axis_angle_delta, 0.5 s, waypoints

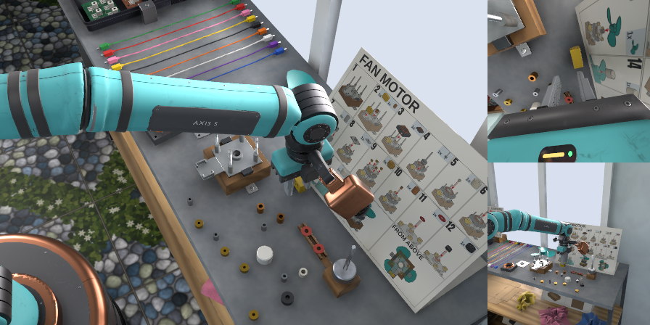R 781 11 53, 0 0 -100, 98 19 0, 32. Camera 542 -517 926, 13 57 -81, 97 -23 0

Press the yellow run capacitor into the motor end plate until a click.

position: 1.6 3.1 -0.1; rotation: -0.11 0.09 0.99 1.0
